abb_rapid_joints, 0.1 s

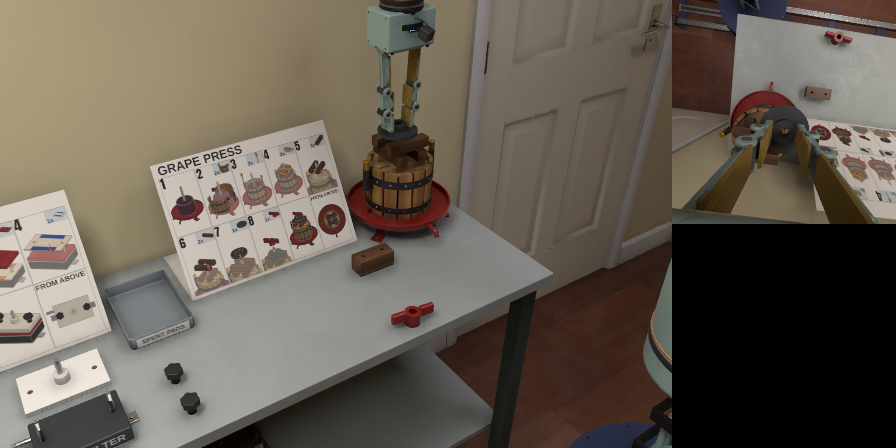R joints -25 32 108 1 40 25, 676 310 1071, -1 1 -100, 1 100 1, 39. Torso joints 187. Base. Camera -413 1122 1680, 72 -43 -55, -52 -85 -2
MoveAbsJ [-25.3,32.1,108.2,1.0,40.0,24.9], vmax, fine, tool0;
g_MoveTo 39.2;
Set_torso [187.2];
Set_base [0.0,0.0,0.0];

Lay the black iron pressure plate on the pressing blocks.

MoveAbsJ [-22.4,32.4,105.3,0.1,42.4,22.7], vmax, fine, tool0;
g_MoveTo 29.4;
Set_base [0.0,0.1,0.0];
